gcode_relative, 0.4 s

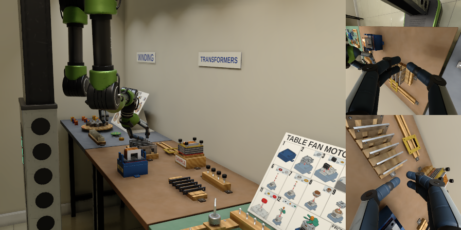R 367 131 949, 65 12 -75, 73 -38 57, 13, tips 0 -15 145, 12 15 146, -12 15 147. L 244 402 992, 0 -64 -77, 0 77 -64, 13, tips 0 16 145, 12 -14 146, -12 -14 146. Base. Camera -216 -1375 1340, 43 88 -17, 90 -44 2

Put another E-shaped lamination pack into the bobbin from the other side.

T1 G91 G1 X19.1 Y14.3 Z-8.4 A4.5 B20.8 C-32.9 S14.3
T2 G91 G1 X0.0 Y0.0 Z0.0 A0.0 B0.0 C0.0 S12.8
